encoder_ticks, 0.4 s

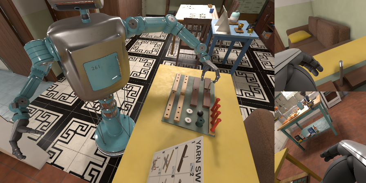R joints -52 6 47 129 76 -29 52, 243 -455 108, 83 44 -35, 35 -89 -30, 96, tips 15 -12 123, 21 106 124, 4 106 125. L joints 40 85 -66 69 144 -22 -15, 458 602 82, 26 -44 -86, -86 -52 0, 61, tips 15 -9 124, 21 -85 125, 4 -85 125. Torso joints 363. Base. Camera 759 -207 678, -60 41 -69, 59 81 -4
1452,2111,2587,3521,2914,1714,2637,96,15,-12,123,21,106,124,4,106,125,2509,3018,1293,2837,3691,1797,1875,61,15,-9,124,21,-85,125,4,-85,125,363,0,0,2048

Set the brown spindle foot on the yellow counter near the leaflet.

1452,2111,2587,3521,2914,1714,2637,96,15,-12,123,21,106,124,4,106,125,2486,2985,1303,2792,3724,1796,1821,61,15,-8,124,21,-85,125,4,-85,125,363,0,0,2048
